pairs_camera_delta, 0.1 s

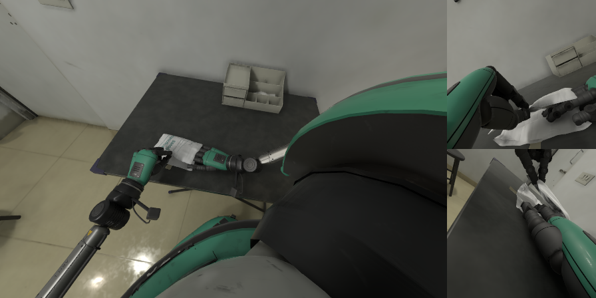R -85 77 612, -48 34 81, -81 -53 -25, 30, tips 55 104 74, 27 143 96, 4 153 102, -18 145 97, -40 123 86. L -187 20 509, 29 -21 93, -11 96 25, 0, tips 13 -41 125, 16 -53 126, 6 -45 63, -10 -43 56, -22 -42 51. Camera 1275, 8 -54 -84

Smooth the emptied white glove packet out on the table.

R: position x=+0 y=+0 z=+1 rotation rx=-0.1 ry=+0.2 rz=-0.2 grip=-1 thumb thumb_x=+0 thumb_y=+0 thumb_z=+0 index index_x=+0 index_y=-1 index_z=+1 middle middle_x=+0 middle_y=-1 middle_z=+2 ring ring_x=+0 ring_y=+0 ring_z=+0 little little_x=+0 little_y=+0 little_z=+0 | L: position x=-1 y=+1 z=+1 rotation rx=+0.1 ry=+0.0 rz=-0.1 thumb thumb_x=+3 thumb_y=-18 thumb_z=-7 index index_x=+3 index_y=+16 index_z=-6 middle middle_x=+0 middle_y=+0 middle_z=+0 ring ring_x=+0 ring_y=+0 ring_z=+0 little little_x=+0 little_y=+0 little_z=+0
